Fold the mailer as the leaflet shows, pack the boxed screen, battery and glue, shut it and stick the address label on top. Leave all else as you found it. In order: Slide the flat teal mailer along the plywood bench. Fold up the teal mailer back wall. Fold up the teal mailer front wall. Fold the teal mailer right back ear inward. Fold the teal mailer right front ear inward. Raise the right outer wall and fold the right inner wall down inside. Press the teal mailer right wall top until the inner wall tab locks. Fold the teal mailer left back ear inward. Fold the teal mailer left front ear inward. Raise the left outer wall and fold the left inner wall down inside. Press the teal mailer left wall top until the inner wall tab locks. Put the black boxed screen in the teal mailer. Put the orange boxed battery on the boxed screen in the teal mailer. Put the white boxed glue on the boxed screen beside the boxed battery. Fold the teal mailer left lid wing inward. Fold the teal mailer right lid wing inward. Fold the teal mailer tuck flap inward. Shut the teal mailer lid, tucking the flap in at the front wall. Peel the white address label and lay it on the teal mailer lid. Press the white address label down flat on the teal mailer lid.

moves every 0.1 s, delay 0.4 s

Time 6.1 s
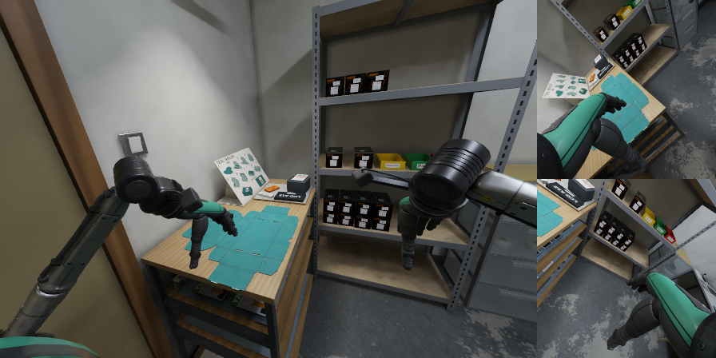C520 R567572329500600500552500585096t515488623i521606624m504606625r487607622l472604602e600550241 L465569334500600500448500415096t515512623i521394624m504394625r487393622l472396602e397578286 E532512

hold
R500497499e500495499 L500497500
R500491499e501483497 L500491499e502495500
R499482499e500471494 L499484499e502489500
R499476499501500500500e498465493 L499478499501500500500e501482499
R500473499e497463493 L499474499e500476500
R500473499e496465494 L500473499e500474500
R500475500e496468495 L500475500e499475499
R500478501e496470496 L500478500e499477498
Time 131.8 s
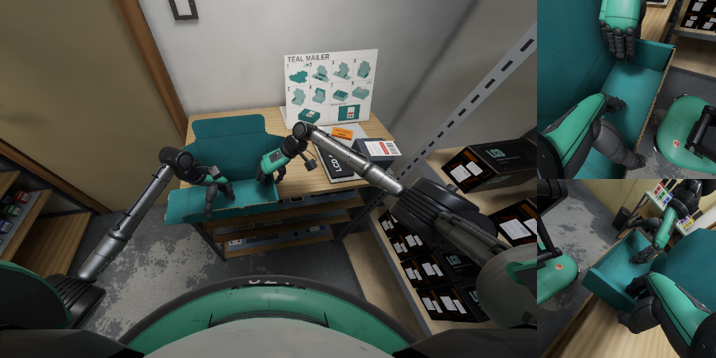C555 R504638344505600501403505475025t515532623i521572625m504572625r487569621l473569609e574577287 L463634320503589454453460421096t516508623i521395624m504393625r488393622l472396602e413595248 E500553

R504502502t501505499r500498500 Lt499502501
R505502502t501505498i500490498 Lt499504500
Rt501506498m500495499 Lm500501500r496495499
Rt501507498i499490498r501498499
Ri499489498r501497499 Lr496496500
Rt501508497m500494498
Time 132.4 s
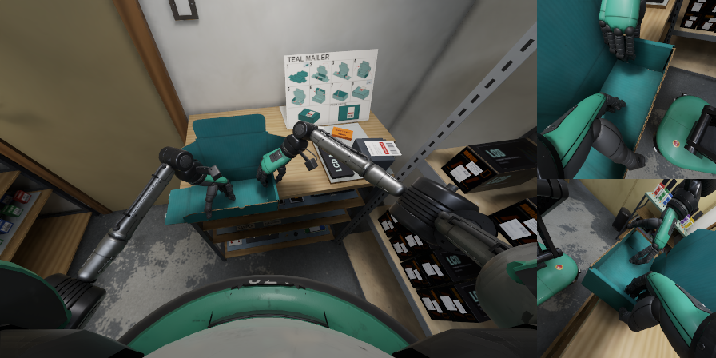C555 R505638344504600501403505475018t516537622i521571625m504571625r487568621l473568609e574576287 L463634320503589454453461421096t516509623i521395624m504393625r488392621l472396602e414595248 E500553

Rt501510496i500487497m500493498r500498500l500499500 Lr496497500
Rt501512496i500486497l500498500
Rt501512495i500485497m501492498 Lr495497499
Rt501513495r500497499
Rt501514494i500484496r500496499 Lr495498499
Rt501515494
Rt501516493i499483495m500492497
Rt501517492m500491497
Rt502518492i499482495
R503501502t502519491 Lr495499500
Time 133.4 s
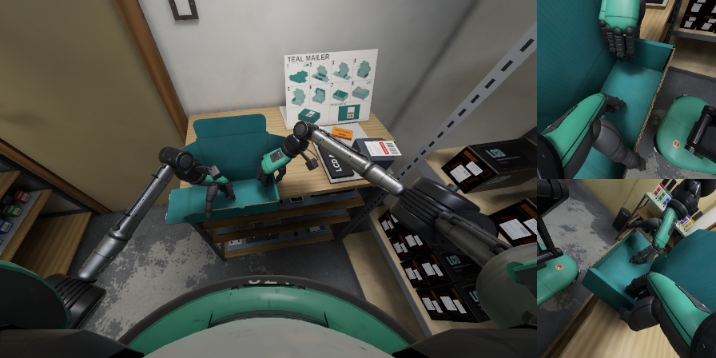C555 R505638344504600501403504475017t516538622i521571626m504570625r487568621l473566609e574576287 L463634320503589454453461421096t515512623i521395624m504394625r488392622l472396602e414595248 E500553

R503500502
R503499502t502521490i500481494m500490497r500496499
Lr495499500
R503499502t502522489i500480494
Lr494500500
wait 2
Lr495500501
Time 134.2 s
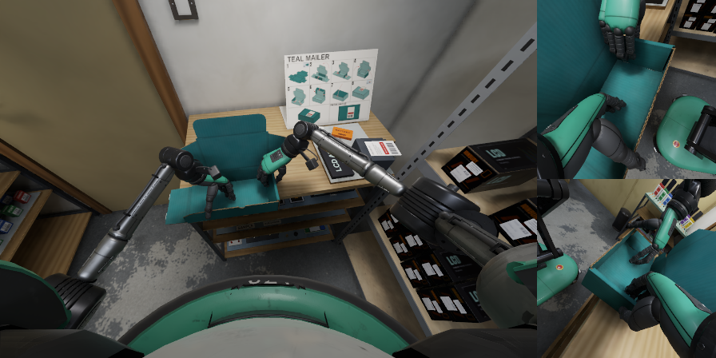C555 R505638343504600501403504475016t516539622i521570625m504569625r487567621l473566609e574576287 L463634320503589454452461421096t515512623i521395624m504394625r488392621l472396602e414595248 E500553

Rt502523489i499480494m500490497r501496499l500499500 Lr495500501
hold
hold
Rt502523489i499481494m501491497r500497499l500498500
Lr495500501
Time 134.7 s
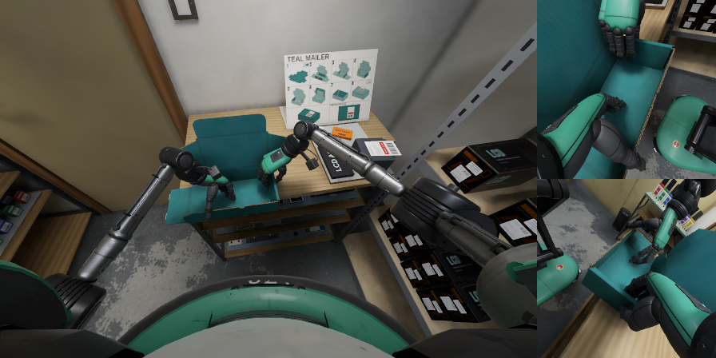C555 R505638343504600501403505475013t516540621i522569625m504568625r487566621l473566609e574576287 L463634320503589454452461421096t515512623i521395624m504394625r487392621l472396602e413595248 E500553

hold
Rt503520490i499483495m500493498l500498500
hold
Lr496500500
Rt503522489i498482494m500493498r500499500l500498500
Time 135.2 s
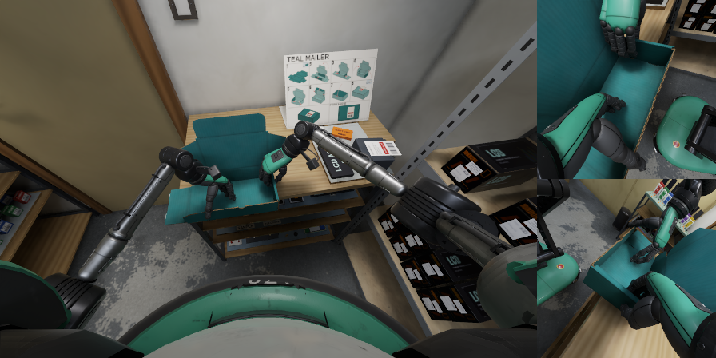C555 R506638344505600501403505475004t516544620i522564624m504563624r488563620l473563609e574576287 L463634320503589454452461421096t515512623i521395624m504394625r487393622l472396602e413595248 E500553

hold
R499498500 Lr496500500
R499497500t503524488i499482493m500492497r500499500l500499500
hold
R500498501
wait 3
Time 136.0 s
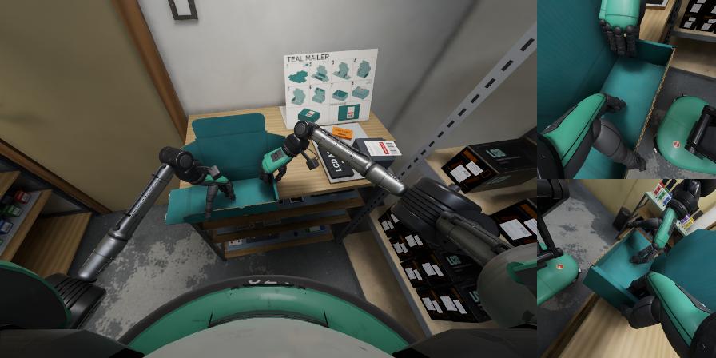C555 R505637344505600501403505475003t515543621i521562625m504562625r488562620l472560609e574576287 L463634320503589454452461421096t515512623i521395624m504394625r487393622l472396602e413595248 E500553

hold
hold
hold
Lr497500500
hold
hold
hold
hold
Rt504524488i500481493r500498500l500499500 Lr496501501
hold
hold
Rr500497499l500498499
Lt500499500
hold
Lr496501501
Lt500499500
Lt500498500
Lt500497500
Lt501497501r496501501
Lt500497501
Lt500497501
hold
L498506497
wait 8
Lt499498500
Ri498480492m501492498r501497499
hold
Lt499498501
L498504496496499501500
L500498494498496502500
L501490492500494503500t499493502i500503501m500504500r499505501l500502501
R500499500 L504484492503492503500t500496501i500505501m500506500r502510500l500506503
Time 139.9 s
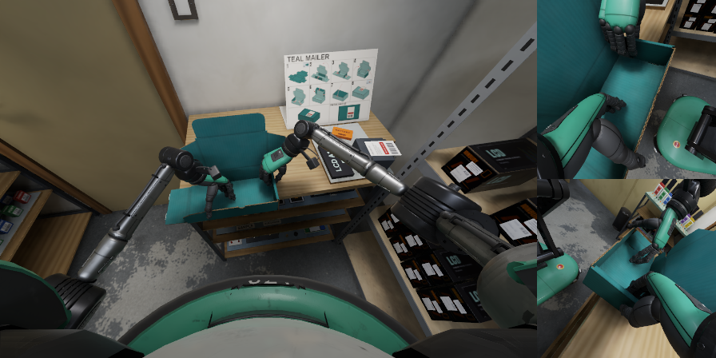C555 R506637344505600501403505475003t516543622i522563625m504562626r488561621l472559609e574576287 L463634320503589454452461421096t516509623i521395624m504394625r488393622l472396602e413595248 E500553

L508484493506492503500t500498500i500505500r503510499l501507504
L515490495509491503500t500501500m500506500r501503499
L522496497511490503500m500505500r500502500l500499500
L525499498513489502500i501497498l500501500
L525499498514489502500i501496498
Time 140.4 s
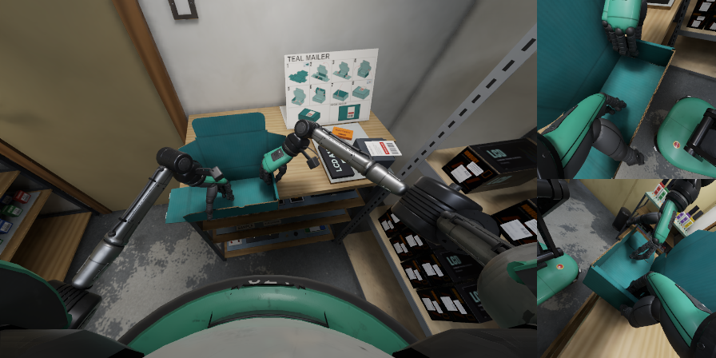C555 R506637344505600501403505475003t516543622i522562625m504561626r488560621l472559609e574576286 L463631317504590456459461418094t515505624i521397625m504396625r485395622l472397603e413595244 E500553

L526500498514489503500t500501500
L526500499514489503500t500499500i500492498m500501500
L526500500514489503500t501485502i500499500m500505500
Rt503525487m500493497l501500500 L527501500514489503500t500498500i500495499m500500501
L531501499514490503500t500500499i500500499m500499500e522507493
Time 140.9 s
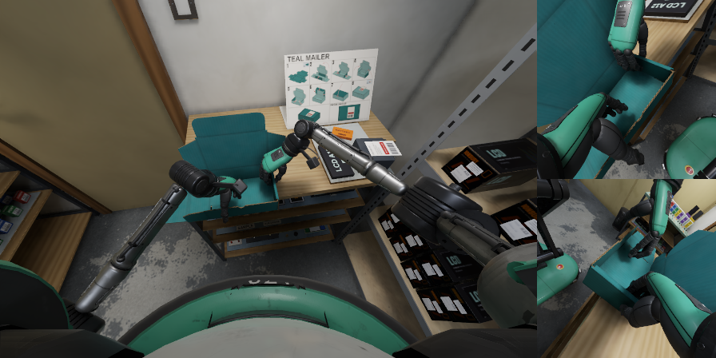C555 R506637344505600501403505475003t516543622i522562625m504561626r488560621l472558609e574576286 L473628316506597475477477405086t515505625i521405627m504404625r487403622l472403606e416598237 E500553

L535502497514491503500i500499499e525506495
L539503497515492504500e529506496
L537503498514493504500e526504502
L523501499509496502500i500496498e514502505
L507500500t500493501i500494499m500502500e503500503
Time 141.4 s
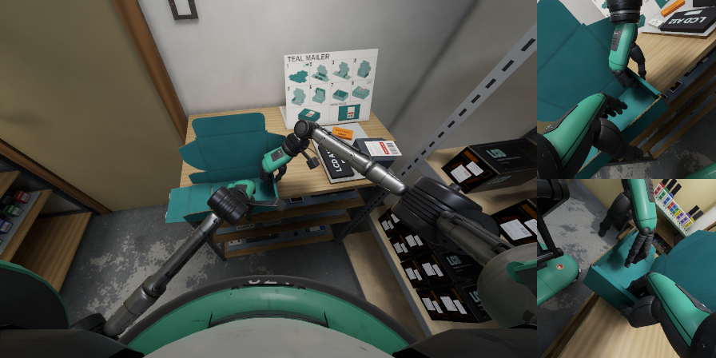C555 R506637344505600501403505475003t516543622i522562625m504561625r488560621l473559609e574576286 L488628317503600504501504400082t515500625i521401626m504405626r487404622l473407608e427602232 E500553

Lt501481501i500501500m500505500
Lt500501500i500497498m500499500
Li500501499m500498500
Li500500499
L501500500
